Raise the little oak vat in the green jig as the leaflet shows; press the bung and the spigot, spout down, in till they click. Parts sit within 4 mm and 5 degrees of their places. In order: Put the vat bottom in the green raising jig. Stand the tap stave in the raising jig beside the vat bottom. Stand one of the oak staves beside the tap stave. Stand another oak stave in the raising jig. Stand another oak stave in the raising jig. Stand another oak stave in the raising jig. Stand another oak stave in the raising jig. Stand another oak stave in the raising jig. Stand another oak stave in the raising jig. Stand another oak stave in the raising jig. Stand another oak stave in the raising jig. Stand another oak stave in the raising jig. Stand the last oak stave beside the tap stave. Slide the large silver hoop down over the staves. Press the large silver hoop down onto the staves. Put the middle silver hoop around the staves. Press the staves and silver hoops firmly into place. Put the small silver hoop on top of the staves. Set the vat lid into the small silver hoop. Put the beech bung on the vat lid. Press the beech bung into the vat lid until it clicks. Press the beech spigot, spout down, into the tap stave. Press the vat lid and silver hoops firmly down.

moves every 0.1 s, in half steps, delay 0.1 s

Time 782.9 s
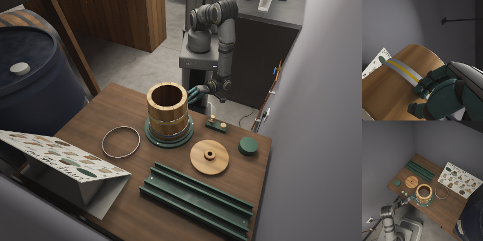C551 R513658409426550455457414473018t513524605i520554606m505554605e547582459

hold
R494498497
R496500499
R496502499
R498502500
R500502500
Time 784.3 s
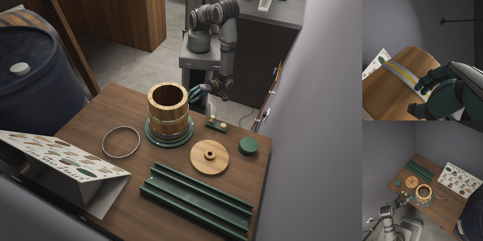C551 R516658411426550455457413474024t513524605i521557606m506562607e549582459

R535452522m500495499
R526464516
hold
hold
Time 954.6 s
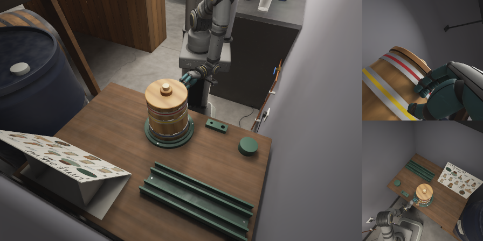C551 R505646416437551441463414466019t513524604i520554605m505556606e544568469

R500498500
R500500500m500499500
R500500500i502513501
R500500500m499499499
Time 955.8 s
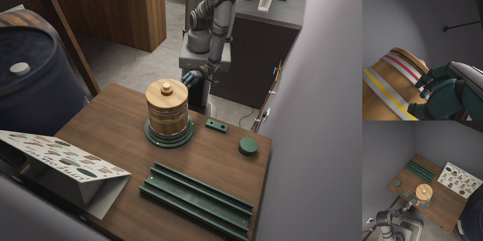C551 R508647418437550441463414466024t513524604i521564607m505555605e545569468

R540488527i499491499
R527492519i499492499
hold
hold
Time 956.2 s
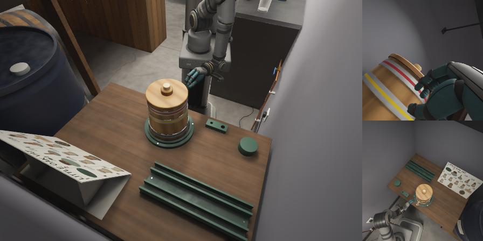C551 R514645423437550441463414466020t513523604i520557606m505555605e547567471

Ri500499500
R498498500
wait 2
R502476488505506497500
R504452476508512491500
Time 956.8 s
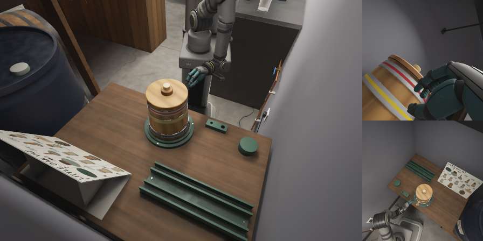C551 R515644423436551442462414466019t513523604i520555605m505555605e547566472

R508426465510520485500
R508412461513524482500
R507404457513524480500
R505402456513524480500
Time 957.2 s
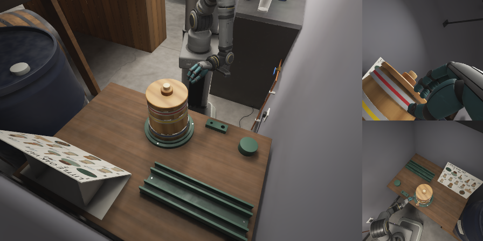C551 R516633418435559452452419466019t513524604i520555605m505555605e543558481

R494400459513518480500
R484400463516512478500
R471400469514506478500
R464402474514502478500
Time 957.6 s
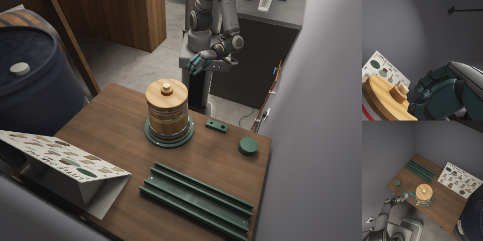C551 R515617411438570464439429465019t513524604i520555605m505555605e538552493

R463412478511500480500
R466426482509500481500
R478452488
R487476494503500494500
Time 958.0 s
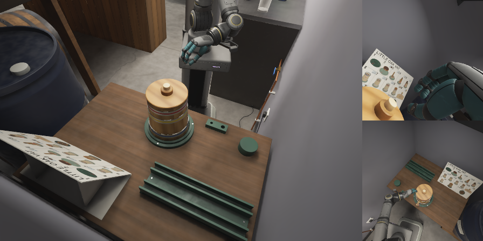C551 R510603408447579469431439461019t513524604i520555605m505555605e534549503

R496492497
hold
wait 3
R498502498
hold
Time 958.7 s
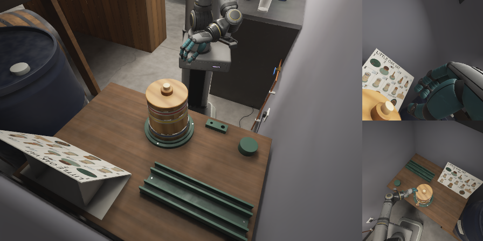C551 R509602408448580470430440461019t513524604i520555605m505555605e533549504

hold
R498500498
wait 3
R494494497498500502500
R485486496491502505500
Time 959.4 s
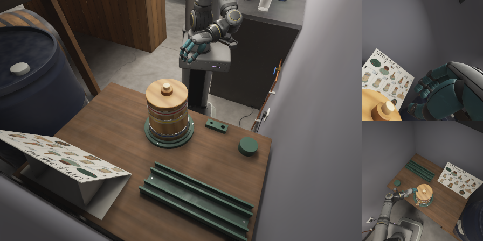C551 R509602407448580470430440461019t513524604i520555605m505555605e533549504

R475476490484504510500
R466464486475504516500
R458452483468504521500
R451440480459504526500
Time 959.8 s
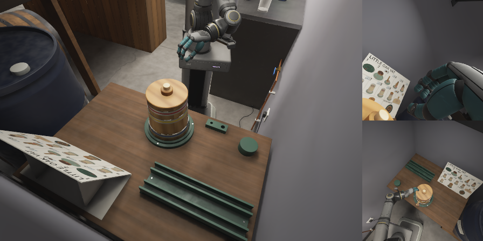C551 R506598406444575465433434466019t513524604i520555605m505555605e533549504

R449428478453500531500
R453416474444494534500
R462406474439488537500
R472400473433478540500
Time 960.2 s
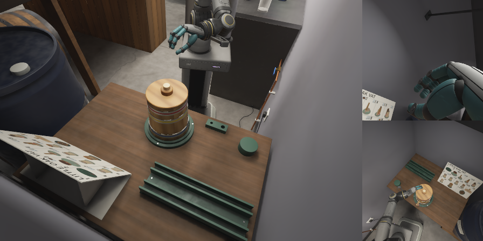C551 R498586402433554449445418486019t513524604i520555605m505555605e533549502

R488400474431466542500
R504404476430454544500
R524412477435440542500
R542426480443426542500
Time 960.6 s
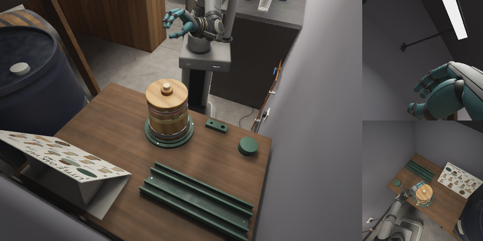C551 R495568397435514425465407513019t513524604i520555605m505555605e532550499

R558446481455414539500e479504478
R565470484471408540500e475504480
R561492485490408539500e473506481
R547508487506416541500e474506488
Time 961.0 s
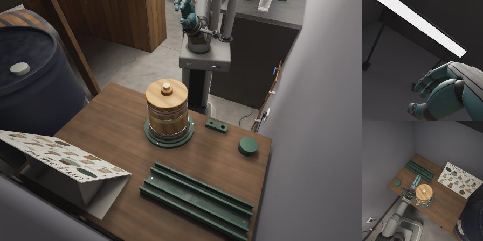C551 R504557393475479406477407527019t513524604i520555605m505555605e529550496

R524522492519426544500e471506491
R500538498531438545500e470504495
R479552507541450547500e470504499
R461568514549460546500e469502503
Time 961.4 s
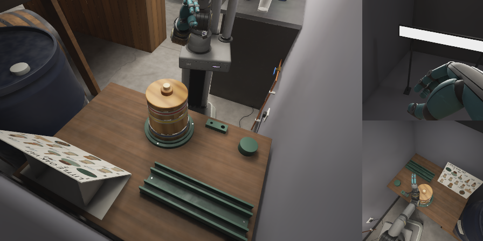C551 R512560391527489404494401510019t513524604i520555605m505555605e523551494

R448580524556468543500
R434590532560476540500
R427594541563482536500
R421594548564488532500
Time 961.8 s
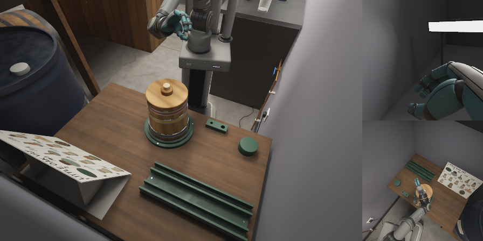C551 R505573395542521412517403484019t513524604i520555605m505555605e520552494

R420590556562494528500e476502512
R422584560559498524500e477502515
R425576561553502521500e480502513
R432564556546504517500e484502510
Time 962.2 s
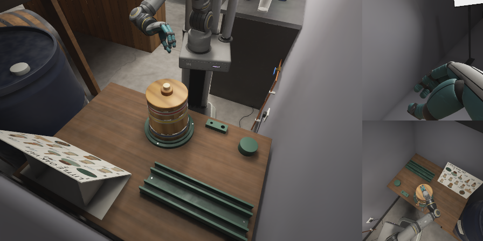C551 R492589404539557428533418453019t513524604i520555605m505555605e516552496

R441554549538504514500
R453540543531504511500
R466528533523504508500
R481516519515502504500
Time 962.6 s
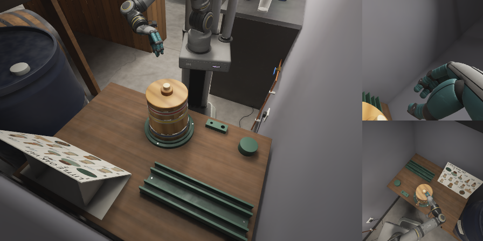C551 R481600414531577444539436434019t513524604i520555605m505555605e513553497

R491508509
hold
hold
hold
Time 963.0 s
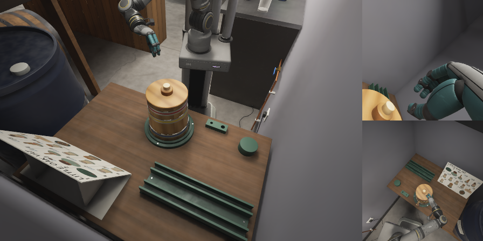C551 R479602416530580448539440430019t513524604i520555605m505555605e513553497

hold
hold
R500498498
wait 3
R482518497503504492500
R462536494509506483500
R443554491512508476500
R435562490515510472500
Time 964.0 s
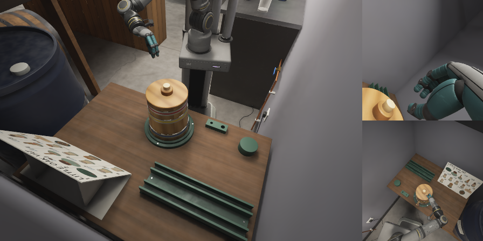C551 R477604416532580449536440429019t513524604i520555605m505555605e511554495

R433566491515510470500
R431566491515512470500
R433568491515512470500
R436570492517512468500
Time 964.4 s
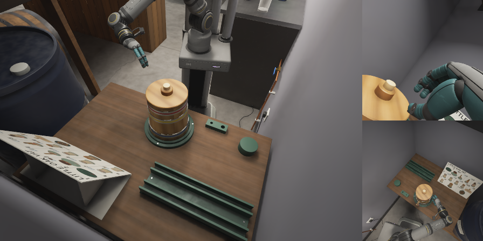C551 R466615415543577454522441422019t513524604i520555605m505555605e501561488

R451582492520514461500
R466594495524518451500
R483604495527520444500
R492610497530522440500
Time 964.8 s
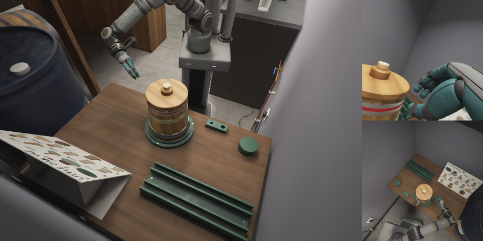C551 R458628414556572458503448415019t513524604i520555605m505555605e491572482

R496612497532522440500
R498614500532522440500
R498614500532522440500
R498612500532522440500
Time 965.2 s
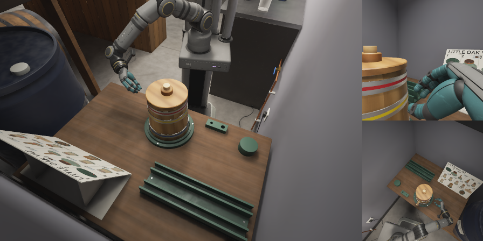C551 R457648413575553462474470408019t513524604i520555605m505555605e483587478

R500604500529520444500
R500590500524518451500
R500560500515512468500
R500530500
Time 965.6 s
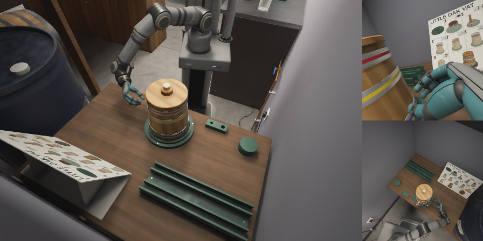C551 R457663413585536460460494409019t513524604i520555605m505555605e480596477

hold
hold
R500500500502500500500
hold
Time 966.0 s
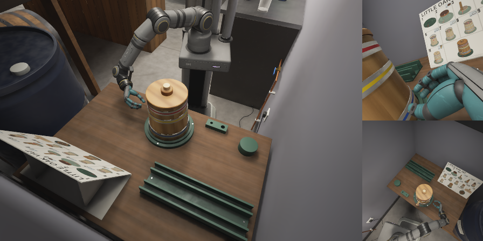C551 R457667413586531459457500410019t513524604i520555605m505555605e479600477

hold
hold
Rt503502500i500503501m500501501
Rt523513497i501518501m501512504
Rt539528487i502545492m500532504
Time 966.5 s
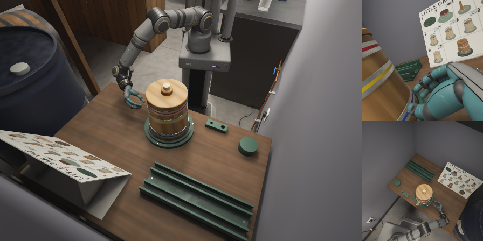C551 R457667413586531459457500410019t513524604i520555606m505555605e479599477

Rt539542474i502555480m499556492
Rt518548464i501543479m498560477
Rt496541467i500521485
Rt490524481i500508493
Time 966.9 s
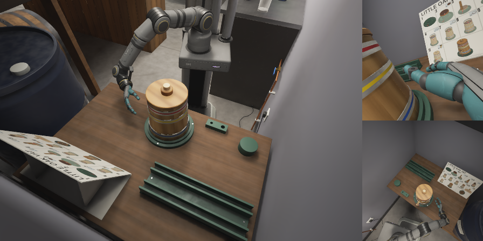C551 R457667413586531459457500410035t559562582i523610592m505609602e479599477

Rt494508494i498500501m499505496
Rt498495505i494481514m499487510
Rt495482511i492454523m499441517
Rt485471510i494435517m501415491
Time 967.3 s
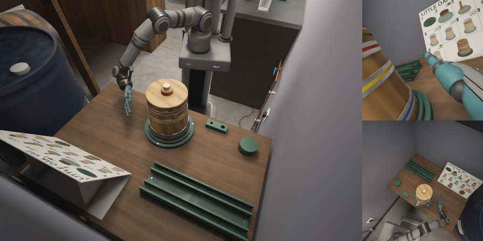C551 R457667413586531459457500410023t550584565i520613590m503625590e479599477

Rt475463501i498443505m502429466
Rt476469495i500464498m502465462
Rt483478494
Rt490489496
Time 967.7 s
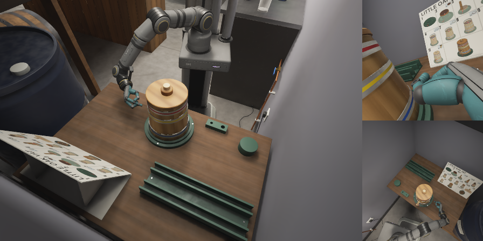C551 R457667413586531459457500410000t525545571i514544606m505537569e479599477

Rt497497498i500497499m500500495
R502508486500498500500t498498498i500499500
R508524463500494500500i500499500
R512540437500490500500
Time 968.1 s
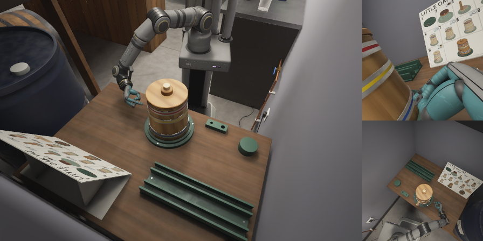C551 R457667413586531460457500410000t519538568i514541605m505537563e479600477

R515554417500488500500
R519558422500490500500
R524556441500492500500
R524546465
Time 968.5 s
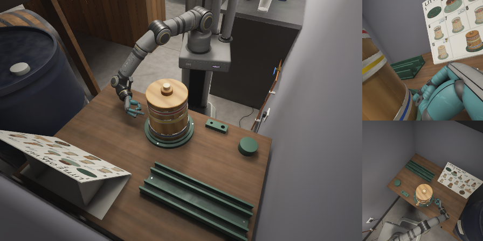C551 R460676400589531466464500407000t518537567i514540605m505537562e480618473

R523534483
R521520495
R518510499
R516502501
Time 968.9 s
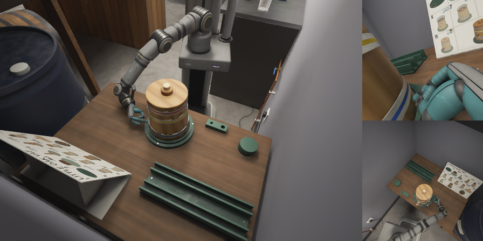C551 R464681397589531467465500406000t518537567i514540605m505537562e481621472

R510498500
R506494499
R506492499
R506490499
